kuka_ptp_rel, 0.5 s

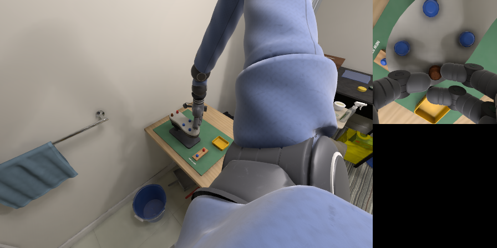R joints -38 136 -22 118 -17 8 -166, 503 -639 166, 0 0 -100, 46 -89 0, 2, tips 0 -17 159, 15 16 161, -15 1 155. Torso joints 828. Base. Head -50 44. Camera 107 -71 847, 46 -55 -70, -76 -65 0

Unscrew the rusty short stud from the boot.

PTP_REL {A1 0.10, A2 0.07, A3 -0.02, A4 0.19, A5 -0.03, A6 -0.14, A7 0.08}
GRIP(18.1)
SET_thumb({thumb_x 0.0, thumb_y -6.1, thumb_z 0.2})
SET_index({index_x 0.0, index_y 3.6, index_z -0.1})
SET_middle({middle_x 0.0, middle_y 16.9, middle_z 4.1})
